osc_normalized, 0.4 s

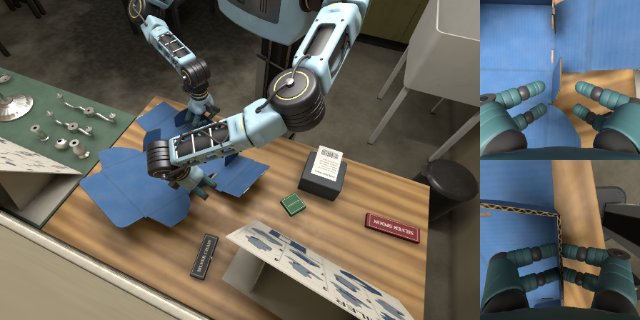R 283 -57 35, 0 0 -100, -100 1 0, 0, tips 19 -8 105, 19 6 103, -19 7 104, -19 -7 103. L 472 140 87, -34 -1 -94, -4 100 0, 36, tips 19 26 110, 19 -26 111, -19 -26 111, -19 26 111. Base. Camera 662 478 776, -40 -37 -84, -69 73 0

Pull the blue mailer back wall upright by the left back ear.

[0.000, 0.000, 0.000, 0.000, 0.000, 0.000, 1.00, 0.000, -0.001, 0.008, 0.000, 0.000, 0.000, 0.000, 0.000, -0.006, 0.000, 0.000, -0.006, -0.050, -0.018, -0.189, -0.001, 0.001, -0.021, 0.35, 0.000, 0.000, 0.000, 0.000, 0.000, 0.000, 0.000, 0.000, 0.000, 0.000, 0.000, 0.000, 0.000, 0.000, 0.000]
